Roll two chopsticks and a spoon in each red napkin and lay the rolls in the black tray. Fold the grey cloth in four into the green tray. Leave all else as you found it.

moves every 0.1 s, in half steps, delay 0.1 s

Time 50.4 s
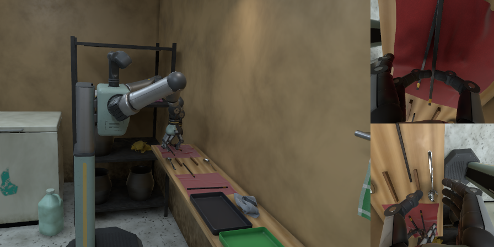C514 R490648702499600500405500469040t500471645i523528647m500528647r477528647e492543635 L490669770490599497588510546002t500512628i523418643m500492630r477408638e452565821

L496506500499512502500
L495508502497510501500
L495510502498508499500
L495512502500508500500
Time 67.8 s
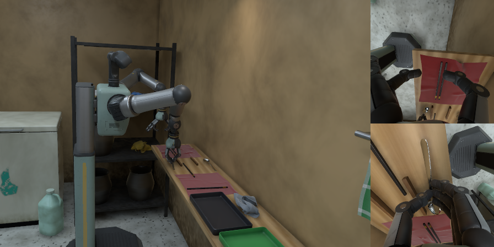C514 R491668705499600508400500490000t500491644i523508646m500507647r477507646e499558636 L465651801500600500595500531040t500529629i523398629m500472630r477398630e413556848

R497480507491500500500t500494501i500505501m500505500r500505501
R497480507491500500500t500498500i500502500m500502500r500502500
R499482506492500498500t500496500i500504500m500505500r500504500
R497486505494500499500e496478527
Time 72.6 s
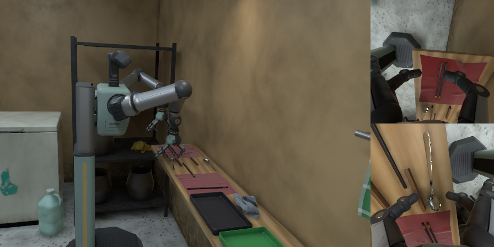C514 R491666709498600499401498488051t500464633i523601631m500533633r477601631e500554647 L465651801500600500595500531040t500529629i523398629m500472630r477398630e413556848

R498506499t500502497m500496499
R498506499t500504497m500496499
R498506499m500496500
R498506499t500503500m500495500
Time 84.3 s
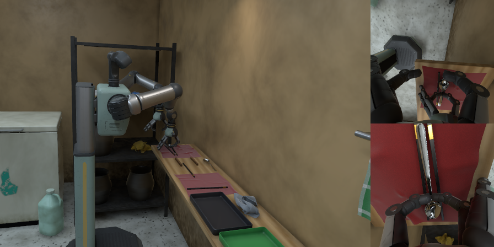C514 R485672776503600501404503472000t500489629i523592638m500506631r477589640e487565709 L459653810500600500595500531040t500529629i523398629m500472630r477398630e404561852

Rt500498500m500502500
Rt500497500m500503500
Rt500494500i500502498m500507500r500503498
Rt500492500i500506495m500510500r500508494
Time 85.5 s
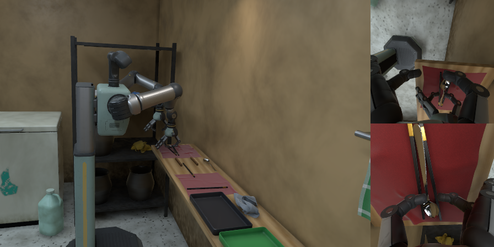C514 R485672776503600501404503472018t500481629i523601631m500517630r477602630e487565709 L459653810500600500595500531040t500529629i523398629m500472630r477398630e404561852

hold
hold
hold
hold
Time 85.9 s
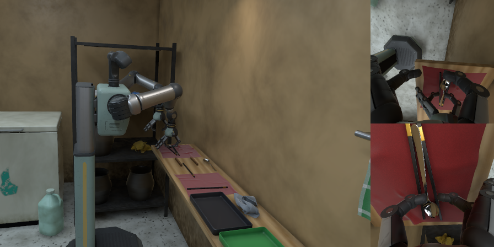C514 R485672776503600501404503472018t500481629i523601631m500517630r477602629e487565709 L459653810500600500595500531040t500529629i523398629m500472630r477398630e404561852

hold
R499496497
R499490497
R499484497
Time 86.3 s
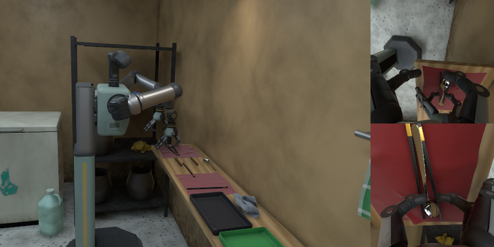C514 R485671776503600501404503472018t500481629i523601631m500517630r477602629e487564708 L459653810500600500595500531040t500529629i523398629m500472630r477398630e404561852

R499482497
R498482499
R497482496t500498500m500502500
R496482489t500497500m500503500
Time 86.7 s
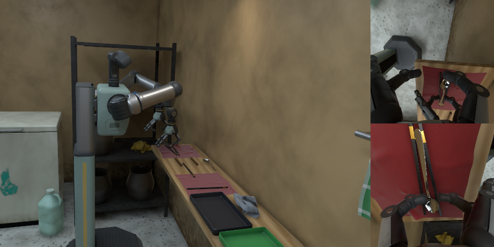C514 R485668775503600501404503472018t500481629i523601631m500517630r477602629e487562708 L459653810500600500595500531040t500529629i523398629m500472630r477398630e404561852

R495484478t500498500m500502500
R491486458t500496500m500504500e514476465
R489486439501498503500t500499500m500501500e521474450
R485484424t500496500m500504500
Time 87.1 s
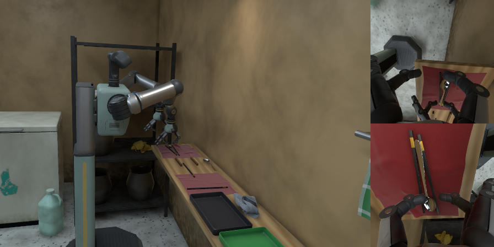C514 R484664771503600501404503472023t500479629i523601631m500520630r477602629e489558703 L459653810500600500595500531040t500529629i523398629m500472630r477398630e404561852

R481484418498498504500t500499500m500501500
R483486414498498504500t500496500m500504500
R485490420498498504500t500499500m500501500
R486490431499498502500t500496500m500504500
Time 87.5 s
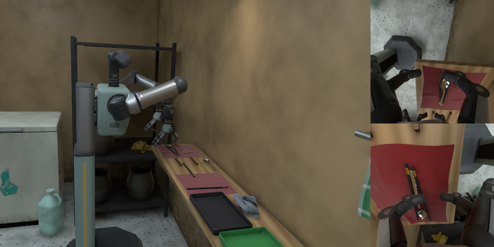C514 R480660751501600501404501470030t500476629i523601631m500523630r477602629e496553685 L459653810500600500595500531040t500529629i523398629m500472630r477398630e404561852

R488492446499498502500t500493500m500506500
R493496468t500490502m500509502
R497500488
hold
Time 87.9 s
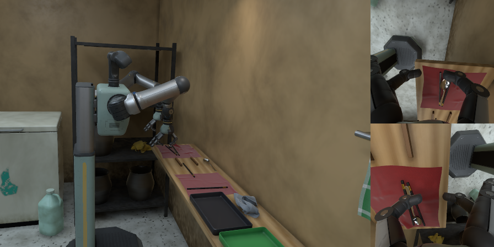C514 R478658742500600501405500469044t500469629i523601631m500530632r477602629e497552678 L459653810500600500595500531040t500529629i523398629m500472630r477398630e404561852

Rm500502500
hold
Lt500506506i500504503m500495506r500504503
Lt500519515i500513510m500480514r500512509
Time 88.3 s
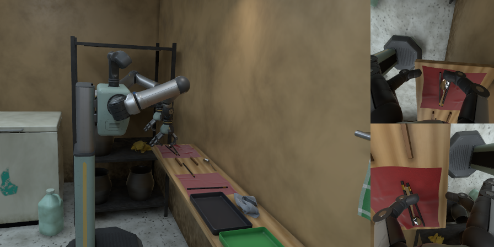C514 R478658742500600500405500469050t500465630i523601631m500533632r477602629e497552678 L459653810500600500595500531040t500529629i523398629m500472631r477398630e404561852

Lt500534517i500522515m500465516r500521514
Lt500538510i500523514m500462509r500523513
Li500517509
Lt500516498m500489499r500509504
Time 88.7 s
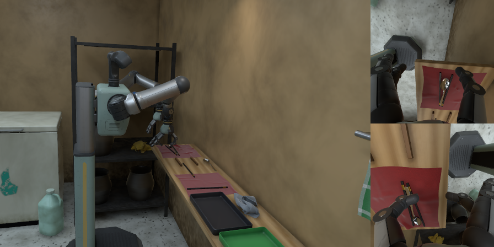C514 R478658742500600500405500469050t500465630i523601631m500533632r477602629e497552678 L459653810500600500595500531123t500569647i523422645m500429647r477423645e404561852

hold
hold
hold
Rt500495505i500498501m500505505r500497503
Rt500485512i500491506m500518512r500488509
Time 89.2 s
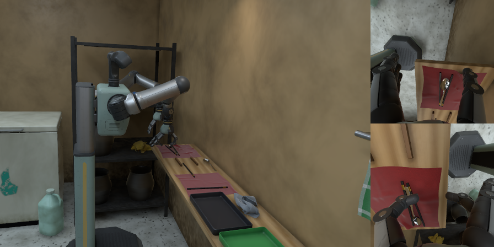C514 R478658742500600500405500469051t500465631i523601631m500533632r477602629e497552678 L459653810500600500595500531126t500576645i523426647m500426647r477426647e404561852

Rt500469515i500482512m500526514r500478515
Rt500470510i500479511m500529509r500476514
Rt500475503r500483509
Rt500486499
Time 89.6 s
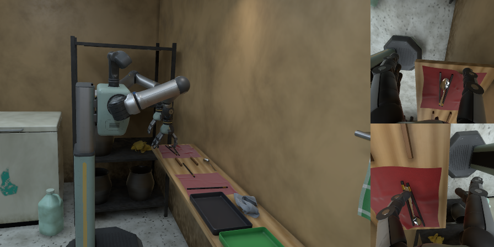C514 R478658742500600500405500469104t500438646i523582644m500561647r477583643e497552678 L459653810500600500595500531126t500576645i523426647m500426647r477426647e404561852

Ri500498500m500507500
hold
Rt500501499i500498500m500500499r500497500 Lt500498500i500502500m500502500r500502500
Rt500502501m500498500r500498501 L498502495t500497501m500501500r500501500
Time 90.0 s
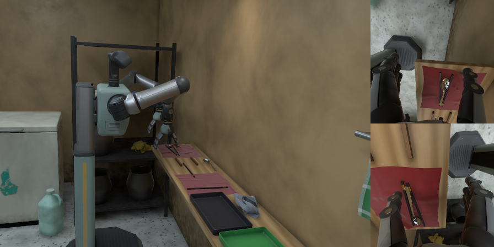C514 R478658742500600500405500469126t500425645i523574647m500574647r477574647e497552678 L459653810500600500595500531126t500576645i523426647m500427647r477426647e404561852

R498504499t500505502i500497501m500497501r500497501 L500504491t500495502i500502501m500502501r500502501
Rt500502500i500498500m500499500r500498500 L501506489t500498500i500502500m500502500r500502500
Rt500503500i500495500m500496500r500496500 L502506487t500497500i500504500m500504500r500504500
R498504499t500502499m500497499r500497499 L500506487t500498498i500503499e509490495
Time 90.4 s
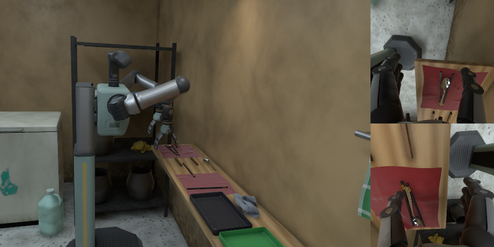C514 R478659742500600500405500469124t500429646i523570647m500570647r477570647e497552678 L460654808500600500595500531125t500572646i523429647m500430647r477429647e405561852

Rt500503499i500496499m500497499r500497499 L500506487t500497499i500503499m500504499r500503499
R499504497t500503499i500496499m500496499r500496499 L500506487t500497499i500504499m500504499r500504499
R498504499t500503500i500496500m500495500r500496500 L501508485t500497500i500505500m500504500r500504500
R498504499t500503500i500496500m500495500r500495500 L501508483t500497500i500505500m500505500r500505500
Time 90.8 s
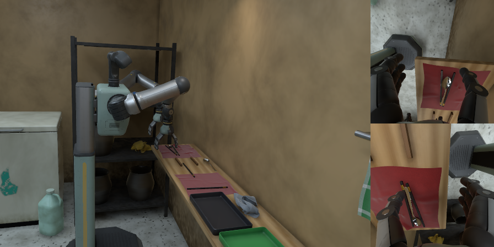C514 R478659742500600500405500469113t500433645i523563646m500564646r477565646e497553679 L460655805500600500595500531114t500568645i523435647m500436646r477435647e408560850

R498504499t500503500i500495500m500495500r500495500 L501508483t500495500i500505500m500505500r500505500
R498504499t500503500i500495500m500495500r500495500 L501506483t500497500i500505500m500505500r500505500
R496504498t500504499i500495500m500495500r500495500 L501506483t500496500i500505500m500505500r500505500
R496506498i500496500m500496500r500495500 L501508483i500505500m500505500r500505500
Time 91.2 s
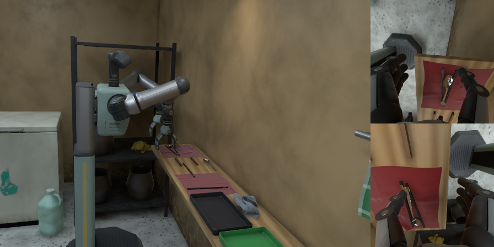C514 R478660742500600500405500469105t500436645i523559646m500559646r477559646e497553679 L461657802500600500595500531105t500564645i523441647m500441647r477440647e411559850

Rt500505500i500495500m500495500r500495500 L501510483t500496500i500505500m500505500r500505500
R498504499i500496500m500495500r500495500 L501510483t500493500i500505500m500505500r500505500
R498506499t500505500i500495500m500495500r500495500 L501508483t500495499i500505500m500505500r500505500
R498506499i500496500m500496500r500495500e496494503 L500508482t500493499i500505500m500504500r500505500
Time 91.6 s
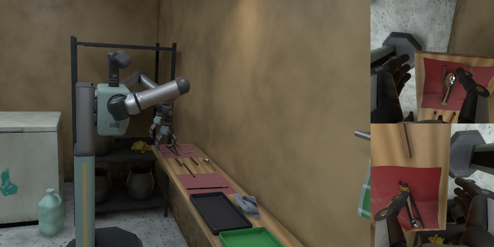C514 R478661742500600500405500469095t500440645i523553646m500553646r477554646e497553680 L461659799500600500595500531094t500558645i523447646m500447646r477446647e414559848

R498506499t500506500i500495500m500495500r500495500e496494503 L500510482t500496500i500505500m500505500r500505500
Ri500496500m500496500r500496500e499500502 L501510483t500497500i500504500m500504500r500505500
R499506497t500506500i500495500m500495500r500495500 L502508481t500496500i500505500m500505500r500505500
R498506499i500495500m500496500r500495500 L502508481t500496500i500504500m500504500r500505500
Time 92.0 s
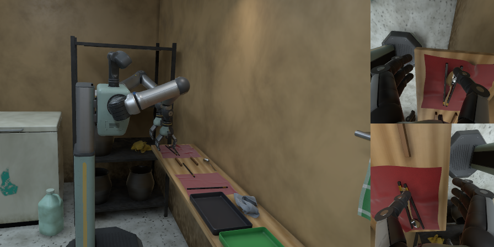C514 R478662743500600500405500469085t500446645i523548646m500548646r477548646e497553680 L462660795500600500595500531084t500554645i523452646m500452646r477452646e418560847

R498506499t500505500i500495500m500495500r500495500 L501510483t500494500i500505500m500505500r500505500
R496506498t500504500i500496500m500495500r500496500 L501510485i500505500m500505500r500505500
R496508498t500506500i500495500m500495500r500495500 L501510485t500494500i500505500m500505500r500505500
R498508499t500508500i500495500m500495500r500495500 L501510485t500492500i500505500m500505500r500504500
